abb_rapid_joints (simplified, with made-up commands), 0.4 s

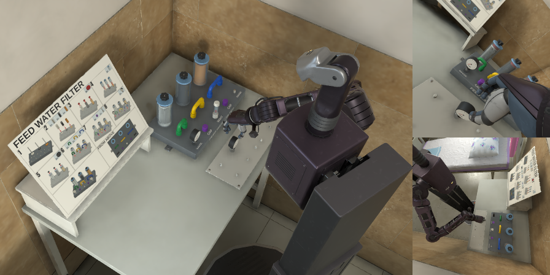R joints 36 46 -76 120 16 -62 55, 401 -80 106, 1 0 -100, 91 41 0, 35, tips 12 15 105, 20 63 106, 5 63 105, -8 34 55, -18 33 50. Torso joints 783. Base. Camera -347 673 1475, 46 -39 -80, -57 -82 7
MoveAbsJ [36.0,46.5,-75.6,120.3,15.7,-61.5,55.4], v10, fine, tool0;
g_MoveTo 34.7;
Set_thumb [12.5,15.4,104.8];
Set_index [20.3,62.9,105.6];
Set_middle [5.0,62.6,105.2];
Set_ring [-8.5,33.9,55.4];
Set_little [-18.0,32.5,50.2];
Set_torso [783.3];
Set_base [0.0,0.0,0.0];

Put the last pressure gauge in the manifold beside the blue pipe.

MoveAbsJ [35.1,46.7,-75.7,119.2,14.9,-59.9,55.5], v20, fine, tool0;
g_MoveTo 34.6;
Set_thumb [12.6,14.8,104.7];
Set_index [20.3,62.8,105.6];
Set_middle [4.9,62.7,105.1];
Set_ring [-8.5,34.0,54.7];
Set_little [-17.8,32.5,50.3];
